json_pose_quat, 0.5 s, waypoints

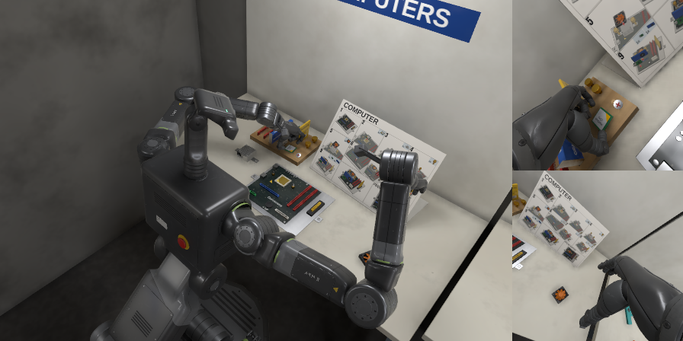R 341 -444 334, 0 0 -100, 100 0 0, 96, tips 15 -12 123, 21 106 124, 4 106 125, -13 107 122, -28 104 102. L 591 94 40, 3 -1 -100, -95 32 -3, 34, tips 15 -13 110, 15 -80 111, 6 -43 75, -10 -40 66, -21 -39 60. Base. Camera -424 -666 1110, 53 49 -69, 69 -72 1
{"right": {"position": [0.341, -0.444, 0.334], "rotation": [0.001, -0.707, -0.707, 0.000], "gripper": 0.096, "thumb": [0.015, -0.012, 0.123], "index": [0.021, 0.106, 0.124], "middle": [0.004, 0.106, 0.125], "ring": [-0.013, 0.107, 0.122], "little": [-0.028, 0.104, 0.102]}, "left": {"position": [0.591, 0.094, 0.040], "rotation": [0.008, -0.585, 0.811, -0.010], "gripper": 0.034, "thumb": [0.015, -0.013, 0.110], "index": [0.015, -0.080, 0.111], "middle": [0.006, -0.043, 0.075], "ring": [-0.010, -0.040, 0.066], "little": [-0.021, -0.039, 0.060]}, "base": [0.000, 0.000, 0.000]}

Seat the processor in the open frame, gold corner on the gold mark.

{"right": {"rotation": [0.001, -0.707, -0.707, 0.001]}, "left": {"position": [0.591, 0.095, 0.032], "index": [0.015, -0.080, 0.110], "middle": [0.007, -0.043, 0.075], "little": [-0.022, -0.039, 0.059]}}
